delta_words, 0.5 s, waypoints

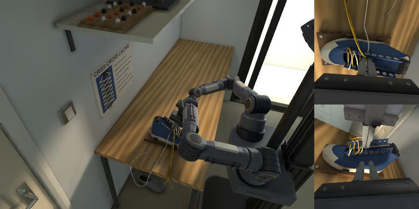R 129 921 931, -57 41 -71, -78 -56 30, 13. L 101 914 851, -33 93 13, -87 -36 33, 3. Base. Camera 1047, 0 65 76, 100 0 0

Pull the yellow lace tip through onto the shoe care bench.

R left 11 near 29 tipaway 0 L right 5 down 1 away 12 tipaway 0 open 1 B500500500
